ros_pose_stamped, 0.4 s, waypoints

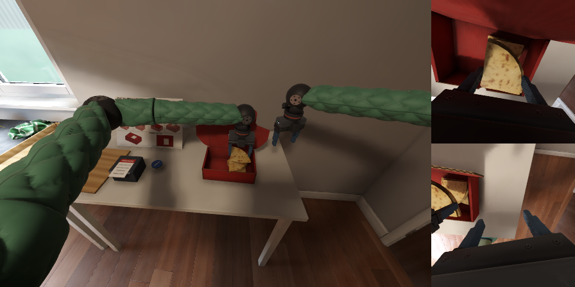R 738 -248 203, 0 0 -100, 32 -95 0, 84. L 729 -58 123, 0 0 -100, -5 -100 0, 81. Base. Head 5 38. Camera 151 5 639, 78 7 -62, 9 -100 0
right_pose: {position: {x: 0.7382, y: -0.2484, z: 0.2035}, orientation: {x: 0.987, y: 0.162, z: 0.000, w: 0.000}}
right_gripper: {position: 0.0838}
left_pose: {position: {x: 0.7289, y: -0.0584, z: 0.1225}, orientation: {x: -1.000, y: 0.023, z: 0.001, w: 0.000}}
left_gripper: {position: 0.0807}
base: {forward: 0.0000, left: 0.0000, turn_left: 0.000}
head: {pan: 0.088, tilt: 0.662}

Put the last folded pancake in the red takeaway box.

left_pose: {position: {x: 0.7287, y: -0.0574, z: 0.0472}, orientation: {x: -1.000, y: 0.023, z: 0.001, w: 0.000}}
left_gripper: {position: 0.0789}
